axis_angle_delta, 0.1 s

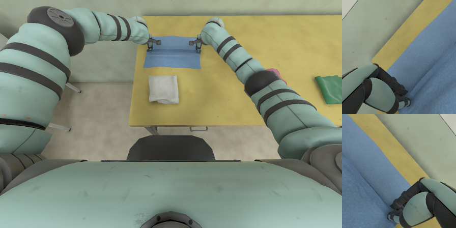R 692 -156 815, 2 0 -100, 100 0 2, 0, tips 13 28 104, 18 39 104, 4 41 106. L 695 117 815, 2 0 -100, -100 0 -2, 0, tips 13 -28 104, 18 -40 105, 4 -40 105. Base. Head 0 63. Camera 126 0 1323, 32 0 -95, 0 -100 0

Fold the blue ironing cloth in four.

right position: 0.1 0.0 1.4; rotation: 0.01 0.77 -0.64 0.8; thumb: 0.5 3.4 -1.8; index: -0.4 -2.2 -1.3; middle: 0.1 -1.5 -0.9
left position: 0.0 0.1 1.3; thumb: 0.4 -3.5 -1.8; index: -0.4 2.4 -1.4; middle: 0.0 1.2 -0.7
base: 0.0 0.0 0.0
head: 0.0 -0.1
